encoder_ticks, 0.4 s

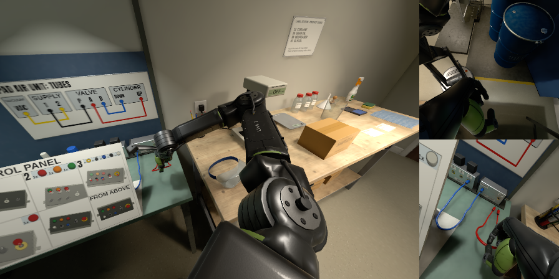R joints 109 63 -123 115 -123 64 -79, 487 -305 100, 1 20 -98, 82 -57 -11, 0, tips 17 36 107, 19 52 109, 7 45 65, -10 42 58, -21 41 53. L joints 149 41 -128 109 119 -104 -123, 399 299 352, 56 39 -73, 82 -14 56, 12, tips 18 -28 106, 17 -66 108, 7 -44 74, -10 -40 66, -21 -39 60. Torso joints 442. Base. Head -56 36. Camera 71 -73 577, 45 -67 -59, -83 -56 0
3290,2766,644,3361,648,2774,1152,0,17,36,107,19,52,109,7,45,65,-10,42,58,-21,41,53,3748,2511,592,3285,3397,860,653,12,18,-28,106,17,-66,108,7,-44,74,-10,-40,66,-21,-39,60,442,0,0,2048,1408,2461

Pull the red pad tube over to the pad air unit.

3168,2759,621,3425,475,2752,1306,0,18,41,105,19,47,106,7,45,65,-10,42,58,-21,41,53,3748,2511,591,3285,3397,860,653,12,18,-28,106,17,-67,107,7,-44,73,-10,-41,65,-21,-39,60,442,0,0,2048,1409,2461
